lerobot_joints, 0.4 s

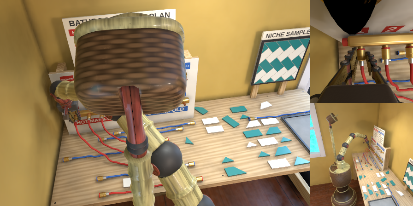R joints -28 38 7 67 -18 53 50, 772 322 174, 36 -9 -93, -22 -98 1, 22. Torso joints 173. Base. Camera -318 268 1057, 73 -27 -62, -37 -93 -3
{"j1.pos": -28.1, "j2.pos": 37.8, "j3.pos": 7.4, "j4.pos": 66.5, "j5.pos": -18.1, "j6.pos": 52.7, "j7.pos": 49.7, "grip.pos": 17, "t1.pos": 173.3, "forward.pos": 0.0, "left.pos": 0.0, "turn_left.pos": 0.0}

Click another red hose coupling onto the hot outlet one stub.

{"j1.pos": -28.2, "j2.pos": 37.5, "j3.pos": 7.6, "j4.pos": 66.8, "j5.pos": -18.5, "j6.pos": 52.5, "j7.pos": 50.1, "grip.pos": 0, "t1.pos": 173.3, "forward.pos": 0.2, "left.pos": 0.0, "turn_left.pos": 0.0}
